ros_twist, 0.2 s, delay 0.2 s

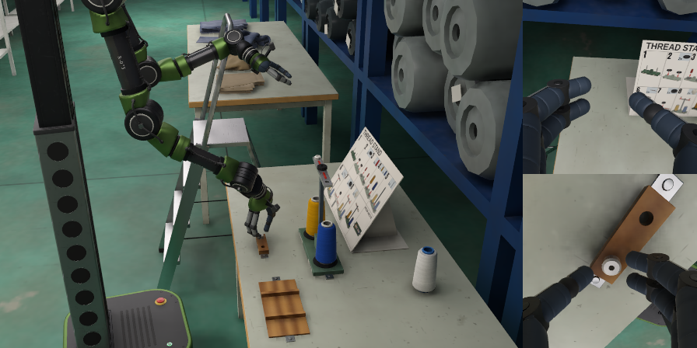R 481 -278 782, 0 0 -100, -86 -51 0, 30, tips 0 -24 145, 12 23 147, -12 23 147. L 696 114 1164, 80 -18 -57, -22 -98 1, 36, tips 0 27 146, 12 -26 146, -12 -26 147. Base. Camera 44 -1885 1802, 24 87 -44, 96 -27 -2

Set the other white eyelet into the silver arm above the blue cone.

right_twist: {linear: {x: 0.000, y: 0.000, z: -0.004}, angular: {x: 0.00, y: 0.00, z: 0.00}}
right_gripper: {position: 0.015}
right_thumb: {thumb_x: 0.000, thumb_y: 0.016, thumb_z: 0.000}
right_index: {index_x: 0.000, index_y: -0.015, index_z: 0.000}
right_middle: {middle_x: 0.000, middle_y: -0.015, middle_z: 0.000}
left_twist: {linear: {x: 0.000, y: 0.000, z: 0.000}, angular: {x: 0.00, y: 0.00, z: 0.00}}
left_gripper: {position: 0.036}
left_thumb: {thumb_x: 0.000, thumb_y: 0.000, thumb_z: 0.000}
left_index: {index_x: 0.000, index_y: 0.000, index_z: 0.000}
left_middle: {middle_x: 0.000, middle_y: 0.000, middle_z: 0.000}
cmd_vel: {linear: {x: 0.000, y: 0.000}, angular: {z: 0.00}}
